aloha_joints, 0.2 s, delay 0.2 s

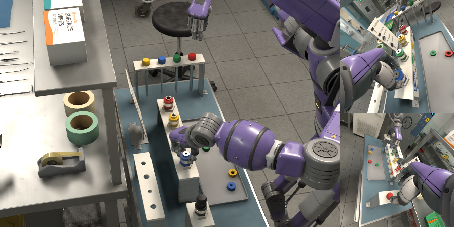R joints 149 87 -100 118 118 -78 -22, 375 -288 274, 1 -1 -100, 56 83 0, 40, tips 15 19 124, 24 74 125, 6 74 126, -9 41 66. L joints 122 53 -101 98 111 -52 -27, 521 150 149, 0 0 -100, -44 90 1, 25, tips 15 -25 124, 24 -65 125, 6 -65 125, -10 -43 56. Torso joints 464. Base. Camera 773 1155 1268, -15 -72 -68, -98 19 1
[2.128, 0.934, -1.765, 1.706, 1.935, -0.912, -0.463, 0.26, 0.015, -0.025, 0.124, 0.024, -0.065, 0.125, 0.006, -0.065, 0.125, -0.010, -0.043, 0.056, 2.593, 1.522, -1.746, 2.055, 2.058, -1.360, -0.377, 0.42, 0.015, 0.019, 0.124, 0.024, 0.074, 0.125, 0.006, 0.074, 0.126, -0.009, 0.041, 0.066, 0.464, 0.000, 0.000, 0.000]

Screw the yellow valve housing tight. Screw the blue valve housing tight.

[2.272, 0.959, -1.915, 1.981, 1.306, -0.879, 0.678, 0.11, 0.017, -0.035, 0.122, 0.023, -0.059, 0.123, 0.006, -0.060, 0.123, -0.010, -0.043, 0.056, 2.598, 1.522, -1.742, 2.055, 2.060, -1.364, -0.374, 0.42, 0.015, 0.019, 0.124, 0.024, 0.074, 0.125, 0.006, 0.074, 0.126, -0.009, 0.041, 0.066, 0.462, 0.000, 0.000, 0.000]
